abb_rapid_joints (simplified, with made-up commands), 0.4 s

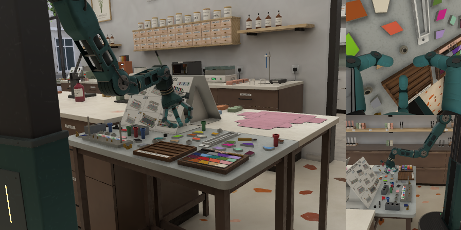R joints 7 23 78 0 -74 134, 543 -125 76, -10 -45 -89, -83 -45 32, 41, tips 0 -29 136, 25 14 136, -25 14 136. Torso joints 811. Base. Camera -617 -717 362, 86 47 -18, 47 -88 -5
MoveAbsJ [7.1,23.4,77.9,0.1,-73.8,134.3], v10, fine, tool0;
g_MoveTo 41.3;
Set_thumb [0.0,-29.3,136.1];
Set_index [24.9,14.4,136.0];
Set_middle [-24.9,14.4,136.0];
Set_torso [811.0];
Set_base [0.0,0.0,0.0];

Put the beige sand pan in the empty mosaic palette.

MoveAbsJ [7.6,20.6,70.7,0.1,-57.1,151.4], v150, fine, tool0;
g_MoveTo 41.5;
Set_thumb [0.0,-29.4,136.1];
Set_index [25.2,14.4,136.2];
Set_middle [-25.2,14.4,136.2];
